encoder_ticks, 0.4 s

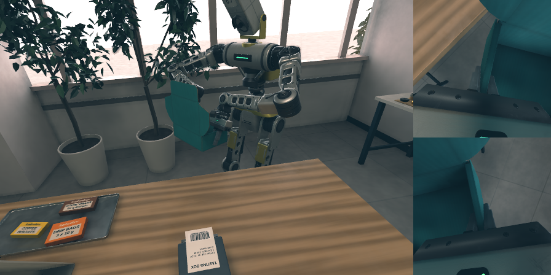R joints 65 47 -98 126 -149 77 89, 401 -151 83, 49 0 -87, 0 -100 -1, 9. L joints 66 33 -97 120 -145 84 92, 401 85 83, 46 1 -89, 0 -100 -1, 9. Torso joints 468. Base. Camera 968 739 584, -55 -69 -48, -76 65 -6
2786,2586,936,3477,350,2922,3058,9,2797,2423,942,3408,395,3004,3100,9,468,0,0,2048

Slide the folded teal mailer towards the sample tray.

2794,2580,941,3463,385,2920,3042,0,2793,2424,936,3413,367,3003,3111,0,468,4,0,2028
